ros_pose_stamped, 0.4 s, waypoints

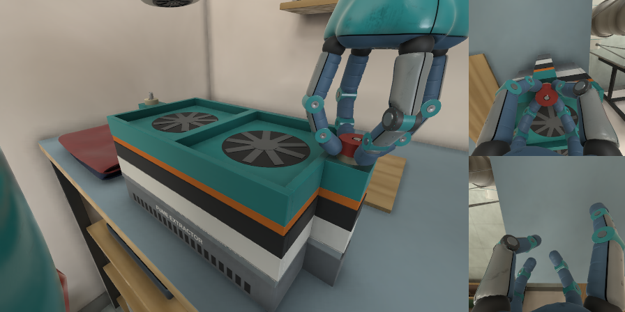R 398 -115 229, 0 0 -100, 80 -61 0, 20, tips 0 -20 123, 75 0 122, 0 14 124, -32 0 123. L 338 122 167, -3 0 -100, -74 -68 2, 22, tips 0 18 123, 18 0 122, 0 -18 122, -18 0 122. Base. Head 47 27. Camera 140 67 244, 61 65 -45, 73 -68 0
right_pose: {position: {x: 0.3979, y: -0.1151, z: 0.2286}, orientation: {x: -0.896, y: -0.444, z: -0.002, w: 0.000}}
right_gripper: {position: 0.0201}
right_thumb: {thumb_x: 0.0000, thumb_y: -0.0196, thumb_z: 0.1232}
right_index: {index_x: 0.0754, index_y: 0.0000, index_z: 0.1220}
right_middle: {middle_x: 0.0000, middle_y: 0.0139, middle_z: 0.1236}
right_ring: {ring_x: -0.0317, ring_y: 0.0000, ring_z: 0.1231}
left_pose: {position: {x: 0.3383, y: 0.1218, z: 0.1674}, orientation: {x: 0.916, y: -0.402, z: -0.013, w: 0.007}}
left_gripper: {position: 0.0222}
left_thumb: {thumb_x: 0.0000, thumb_y: 0.0175, thumb_z: 0.1228}
left_index: {index_x: 0.0180, index_y: 0.0000, index_z: 0.1222}
left_middle: {middle_x: 0.0000, middle_y: -0.0181, middle_z: 0.1221}
left_ring: {ring_x: -0.0177, ring_y: 0.0000, ring_z: 0.1224}
base: {forward: 0.0000, left: 0.0000, turn_left: 0.000}
head: {pan: 0.820, tilt: 0.470}

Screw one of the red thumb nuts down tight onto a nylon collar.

right_pose: {position: {x: 0.3977, y: -0.1151, z: 0.2287}, orientation: {x: -0.896, y: -0.444, z: -0.002, w: 0.000}}
right_gripper: {position: 0.0206}
right_thumb: {thumb_x: 0.0000, thumb_y: -0.0197, thumb_z: 0.1231}
right_index: {index_x: 0.0750, index_y: 0.0000, index_z: 0.1222}
right_middle: {middle_x: 0.0000, middle_y: 0.0140, middle_z: 0.1233}
right_ring: {ring_x: -0.0316, ring_y: 0.0000, ring_z: 0.1231}
left_pose: {position: {x: 0.3380, y: 0.1217, z: 0.1680}, orientation: {x: 0.906, y: -0.423, z: -0.014, w: 0.007}}
left_gripper: {position: 0.0075}
left_thumb: {thumb_x: 0.0000, thumb_y: 0.0002, thumb_z: 0.1132}
left_index: {index_x: -0.0046, index_y: 0.0010, index_z: 0.1094}
left_middle: {middle_x: 0.0000, middle_y: 0.0055, middle_z: 0.1084}
left_ring: {ring_x: 0.0058, ring_y: 0.0010, ring_z: 0.1078}
base: {forward: 0.0001, left: 0.0000, turn_left: 0.001}
head: {pan: 0.817, tilt: 0.471}
